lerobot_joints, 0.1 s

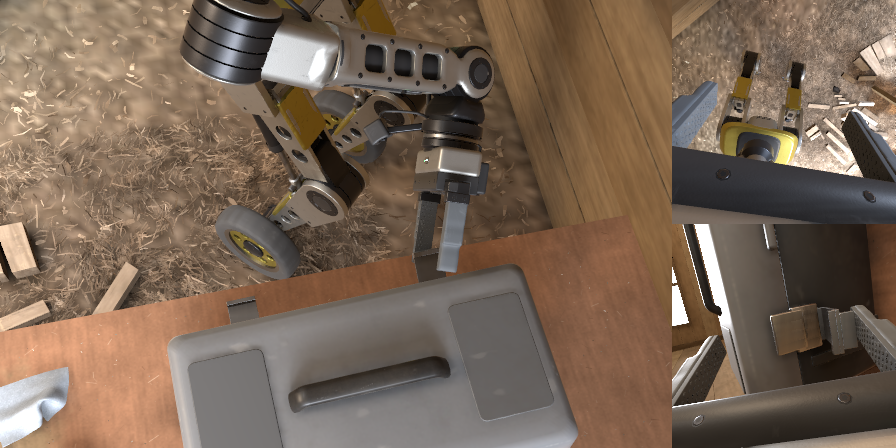R joints -38 137 29 120 -120 95 29, 453 -408 148, 38 -82 -44, -36 30 -88, 110. L joints 146 7 -102 72 144 -104 66, 341 -7 344, 0 0 -100, 0 -100 0, 110. Torso joints 388. Camera 590 -836 1139, -23 37 -90, 84 55 1
{"right_j1.pos": -38.2, "right_j2.pos": 137.3, "right_j3.pos": 28.9, "right_j4.pos": 120.4, "right_j5.pos": -119.8, "right_j6.pos": 95.4, "right_j7.pos": 28.6, "right_grip.pos": 100, "left_j1.pos": 146.3, "left_j2.pos": 7.2, "left_j3.pos": -101.8, "left_j4.pos": 72.1, "left_j5.pos": 144.4, "left_j6.pos": -104.0, "left_j7.pos": 66.0, "left_grip.pos": 100, "t1.pos": 387.6}

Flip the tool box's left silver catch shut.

{"right_j1.pos": -37.5, "right_j2.pos": 137.6, "right_j3.pos": 31.1, "right_j4.pos": 111.8, "right_j5.pos": -109.8, "right_j6.pos": 93.6, "right_j7.pos": 16.9, "right_grip.pos": 100, "left_j1.pos": 146.3, "left_j2.pos": 7.1, "left_j3.pos": -101.8, "left_j4.pos": 72.1, "left_j5.pos": 144.4, "left_j6.pos": -104.0, "left_j7.pos": 66.0, "left_grip.pos": 100, "t1.pos": 387.6}
